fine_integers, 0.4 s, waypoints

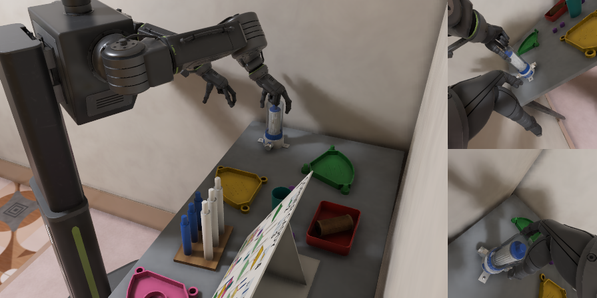R 597 -82 145, 0 0 -100, 47 -88 0, 72, tips 9 -2 104, 22 81 105, 6 85 106, -8 34 52, -18 33 46. L 482 80 132, 0 0 -100, -64 77 0, 81, tips 13 11 103, 20 -88 105, 5 -90 105, -9 -34 55, -19 -34 49. Base. Camera -228 -1019 810, 46 69 -55, 82 -57 -3
59695,-8196,14533,-30475,-7610,-17,7242,870,-173,10413,2166,8117,10531,569,8540,10552,-799,3403,5170,-1835,3321,4614,48238,7984,13218,-10617,29550,-39,8060,1267,1082,10304,1970,-8775,10478,542,-8958,10506,-854,-3378,5545,-1865,-3378,4903,0,0,0

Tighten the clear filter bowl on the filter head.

59256,-8459,19253,-30342,-8144,-5,7308,1206,-311,10447,1955,8135,10534,508,8307,10561,-799,3403,5370,-1797,3330,4904,48242,7984,13222,-10614,29543,-20,8060,1270,1097,10359,1973,-8943,10483,539,-8929,10559,-854,-3380,5494,-1814,-3349,4818,10,2,-1
